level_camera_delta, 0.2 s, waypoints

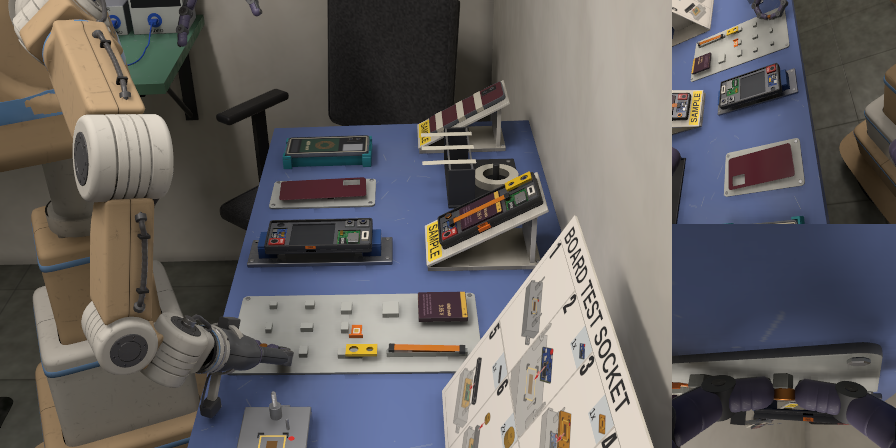R -145 792 999, 37 59 72, -89 0 46, 10, tips 0 -13 130, 0 13 130. L -236 499 1536, 17 67 -73, -93 35 11, 126, tips 0 75 146, 0 -74 147. Base. Camera 800, -3 51 86, 100 6 0

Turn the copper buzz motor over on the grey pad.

R500500500500500500497t500499499i500499499 L500500500500500500500 B500500500
